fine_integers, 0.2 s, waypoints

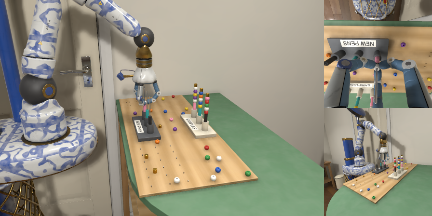R 421 52 87, 0 -1 -100, 49 87 -1, 10, tips 0 -15 133, 10 6 132, -11 6 132. Base. Camera 275 -876 446, 21 90 -37, 97 -22 1
42126,5171,8744,-7955,-30369,101,976,0,-1462,13260,986,561,13244,-1118,598,13210,0,0,0

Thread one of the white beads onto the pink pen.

42128,5177,8673,-7956,-30362,99,0,0,-1362,13160,836,461,13194,-968,548,13160,2,-12,-1
